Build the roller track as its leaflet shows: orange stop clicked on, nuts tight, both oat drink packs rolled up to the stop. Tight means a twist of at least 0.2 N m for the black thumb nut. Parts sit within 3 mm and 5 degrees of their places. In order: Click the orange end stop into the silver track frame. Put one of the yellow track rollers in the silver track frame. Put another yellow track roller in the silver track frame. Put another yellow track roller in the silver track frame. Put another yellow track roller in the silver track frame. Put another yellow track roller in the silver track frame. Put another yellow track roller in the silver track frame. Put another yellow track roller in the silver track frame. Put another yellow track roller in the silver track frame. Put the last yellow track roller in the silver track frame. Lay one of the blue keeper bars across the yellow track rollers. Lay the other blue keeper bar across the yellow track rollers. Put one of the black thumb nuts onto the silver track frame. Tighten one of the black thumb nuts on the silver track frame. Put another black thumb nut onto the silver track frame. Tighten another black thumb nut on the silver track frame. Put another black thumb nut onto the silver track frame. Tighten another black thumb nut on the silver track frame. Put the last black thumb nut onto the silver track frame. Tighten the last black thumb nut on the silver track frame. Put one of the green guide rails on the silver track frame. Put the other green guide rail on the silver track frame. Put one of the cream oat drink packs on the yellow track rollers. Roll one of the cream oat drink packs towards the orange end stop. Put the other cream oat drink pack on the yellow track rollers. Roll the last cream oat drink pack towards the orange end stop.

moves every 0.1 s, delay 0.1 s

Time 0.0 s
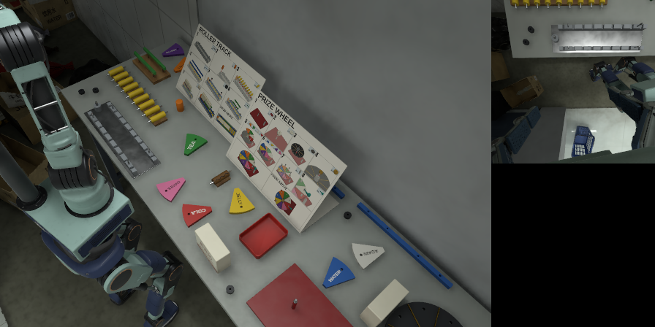C554 R321734500500600499579499439138e371639431

hold
B500501499
B499504498
B498509495
B496514492
B495518490
B495522488
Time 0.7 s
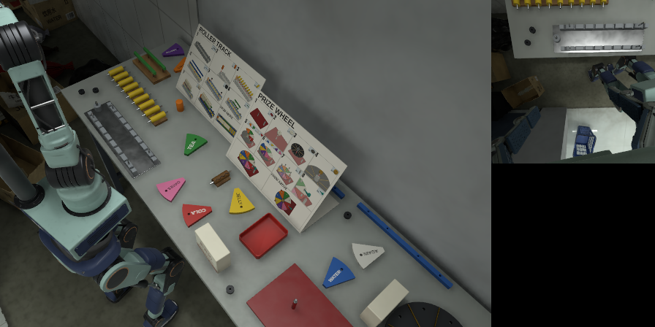C554 R319734502500600499578499437138e366639434

B494526486
B493529484
B493531483
B493533482
B492536480
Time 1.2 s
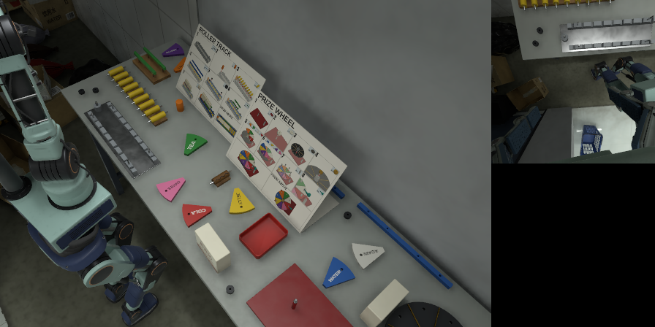C554 R310734512500600499574499433138e353639441

B491538479
B491538479
B491538479
B491537480
B492537480
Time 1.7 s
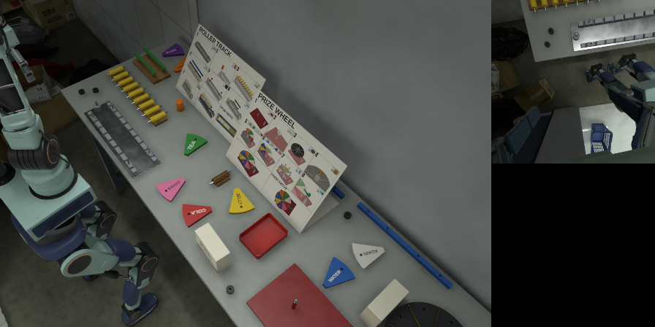C554 R300734526500600499569499427138e337639451

B492536480
B492533482
B493531483
B494528484
B494525486
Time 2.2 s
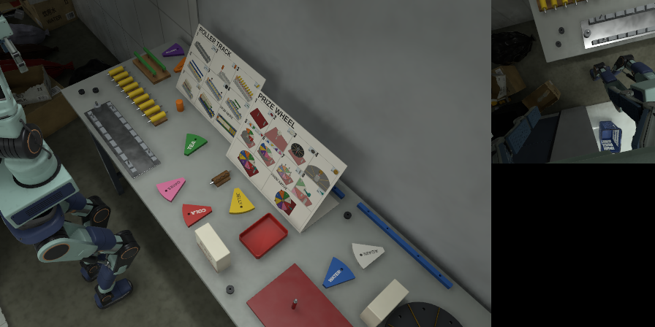C554 R292734538500600499564499423138e324639462

B495520489
B496516491
B497512493
B498509495
hold
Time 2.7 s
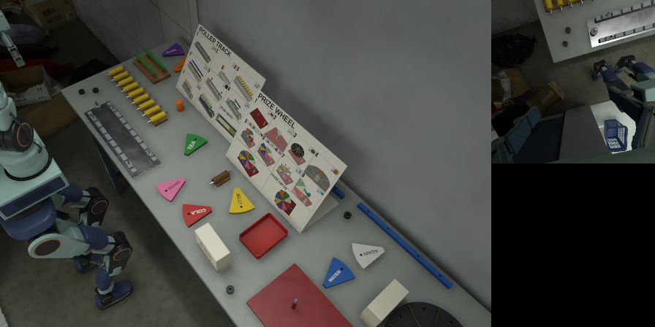C554 R288734545500600499561499421138e318639467

hold
hold
R512504500500496500460
R526509500500492500460
R542513500500487500460
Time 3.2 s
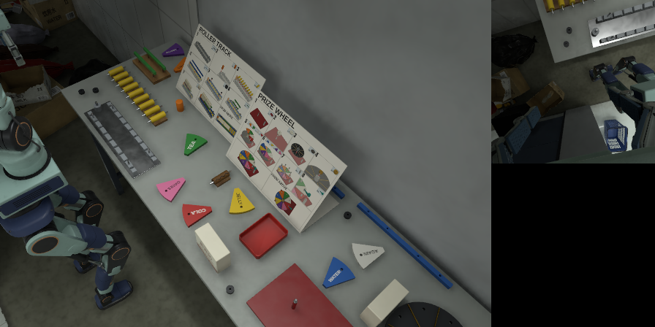C554 R291736546500600499564499423134e319639466

R553516500500483500460
R561519499500481500460
R563520499500481500460
R563520499500480499460
R563520500500480499469
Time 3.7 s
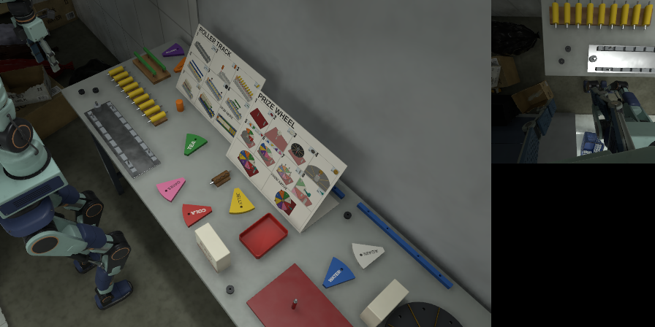C554 R322745545499600499585500447066e324639465

R562520500500480499500
R563520500500480499500
R563520500500480499500
R562519500501480499500
R563520500501480499500
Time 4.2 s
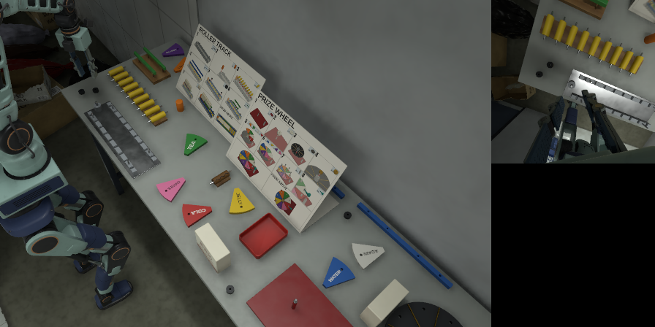C554 R355756545500600499598500482042e336642472

R564520500500480499500
R562519500500480500500
R562519500500480500500
R563520500501480499500
R563520501501480499500
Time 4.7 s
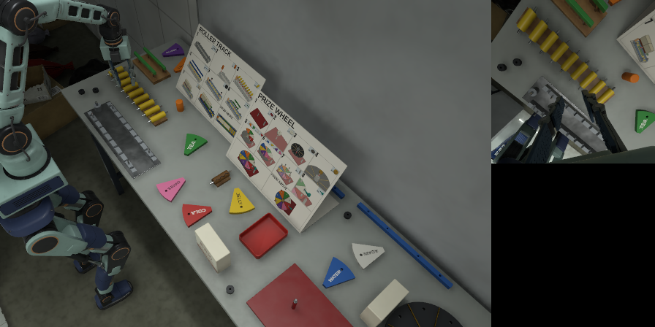C554 R390767544499600499598501519042e355651479

R562519501501480499500
R562519500500480499500
R559518500500482499500
R552517501501484499500
R537515501501488499500
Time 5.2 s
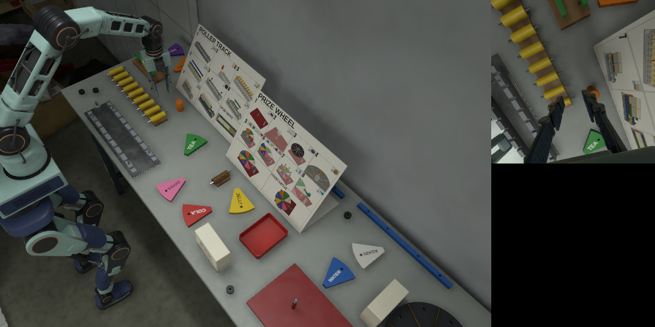C554 R423777543499600499585501552042e376667483

R523513501501492499500
R510508502
R503502501500499499500
hold
R499500501500500499500
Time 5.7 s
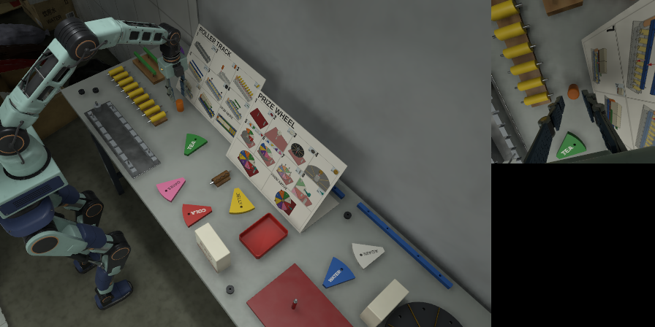C554 R432782543499600500579501561042e380672484

hold
hold
R500511500
R501522501
R501526501
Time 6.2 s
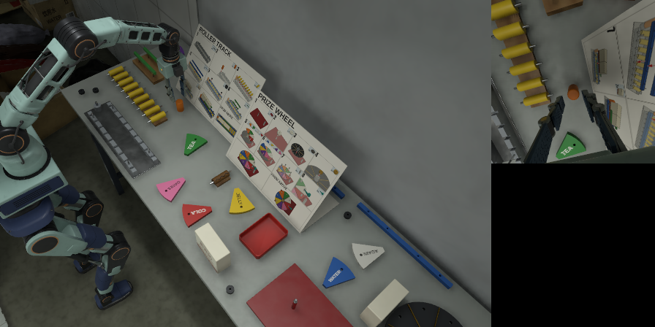C554 R431785543500600500579500561042e381674485

R501521501
R499513500
hold
hold
hold
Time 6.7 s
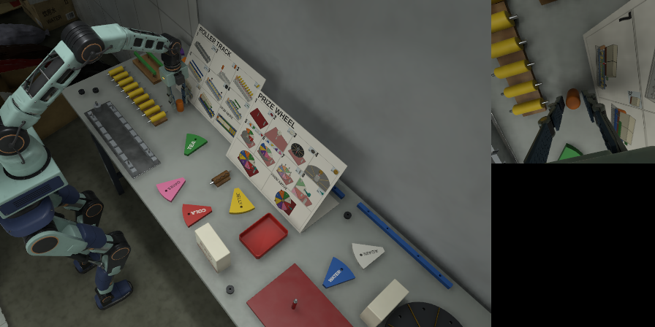C554 R432793544500600500579500561042e382677486

R500500500500500500479
hold
hold
hold
hold
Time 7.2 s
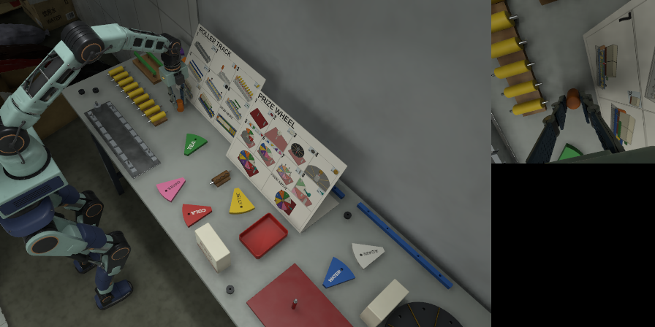C554 R432793544500600500579500561029e382677486

hold
hold
R500500500500500500490
hold
hold
hold
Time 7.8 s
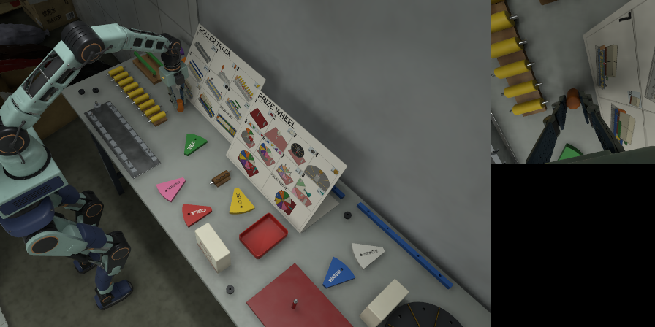C554 R432793544500600500579500561028e382677486

hold
R498486500
R493473499
R477467499
R460470499
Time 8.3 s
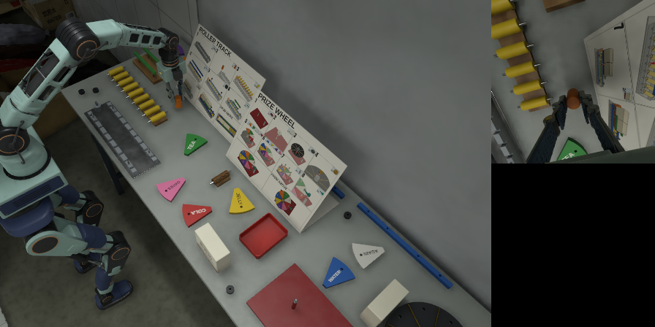C554 R427784543500600501580499561028e378670483

R451479499
R447488499
R440493499
R434494499
R430495499
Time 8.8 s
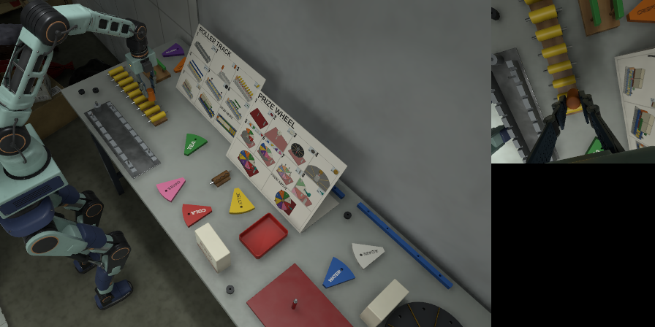C554 R396776543501600500579499561028e361655480

R432496498
R432497498
R431497499
R436500499
R442504499
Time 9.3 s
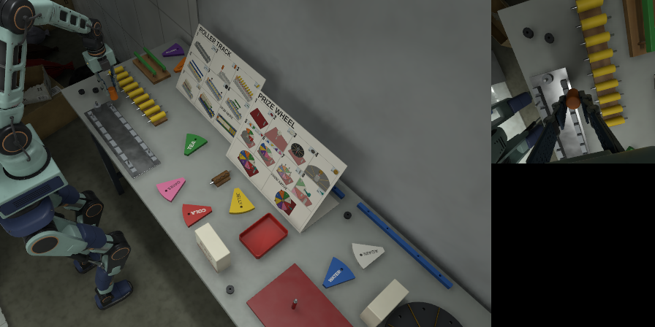C554 R359775543501600500580499561028e344646478

R458507499
R474509499
R489507500
hold
hold
